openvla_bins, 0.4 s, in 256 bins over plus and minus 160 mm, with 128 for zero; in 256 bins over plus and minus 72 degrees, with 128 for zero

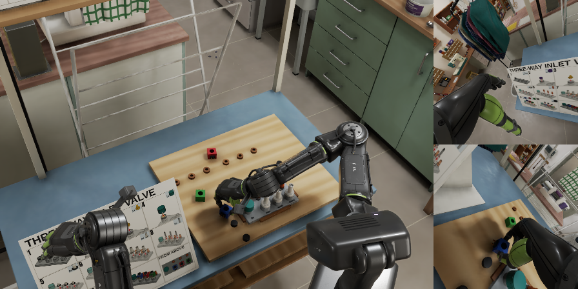R 30 200 1498, -5 67 74, -82 -45 35, 14, tips 15 26 124, 15 66 125, 7 44 65, -10 41 58, -22 41 52. L -291 237 1019, -3 68 73, 91 33 -26, 96, tips 15 12 123, 21 -106 124, 4 -106 125, -13 -107 122, -28 -104 102. Base. Camera 1287, 3 -68 -73

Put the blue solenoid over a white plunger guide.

133 98 98 129 124 124 0 128 128 128 128 128 128 128 129 127 128 129 126 128 128 127 128 128 128 128 128 128 255 128 128 128 128 128 128 128 128 128 128 128 128 128 128 128 128 128 128
